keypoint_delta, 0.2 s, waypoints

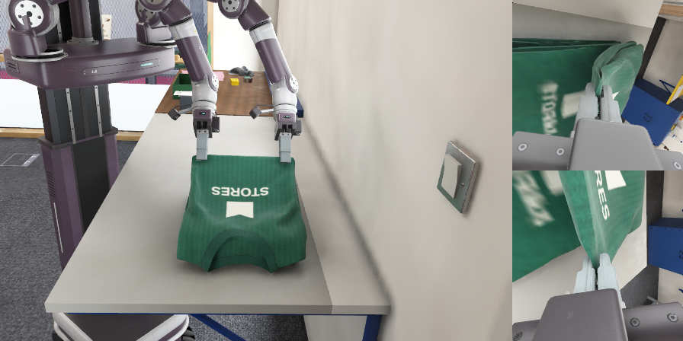R -127 462 1093, 3 76 -65, 3 -65 -76, 7. L 102 464 1102, 2 76 -65, 4 -65 -76, 7. Base. Camera 632, 2 41 91, 100 -5 0

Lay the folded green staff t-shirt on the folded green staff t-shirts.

R498528531500503505500510511 L498529531500509511500501505 B499500500
